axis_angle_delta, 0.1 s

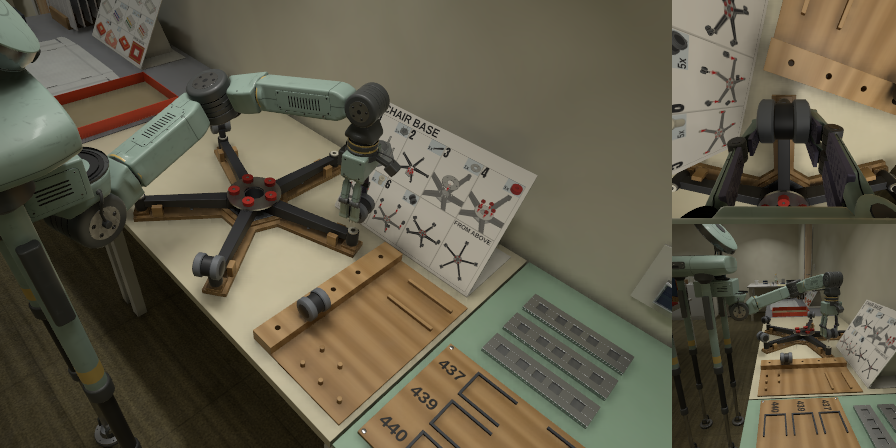R 699 -270 138, 0 0 -100, -95 -30 0, 52. Base. Camera 39 -827 828, 55 51 -66, 71 -70 6

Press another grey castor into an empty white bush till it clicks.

position: 0.2 -0.7 -1.3; rotation: -0.45 -0.89 -0.05 0.4; gripper: 4.3
base: 0.0 0.0 0.0
